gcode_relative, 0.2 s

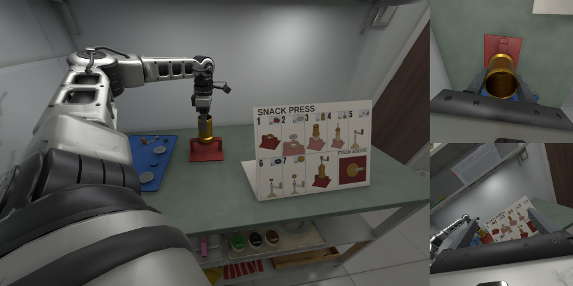R 407 -124 1218, 68 73 -7, 68 -67 -31, 110. L 421 514 931, 0 0 -100, -69 -73 0, 58. Base. Head 50 36. Camera 96 67 1232, 52 62 -59, 76 -64 0

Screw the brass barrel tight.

T2 G91 G1 X0.0 Y0.1 Z-0.3 A0.0 B0.0 C-23.7 S50.8
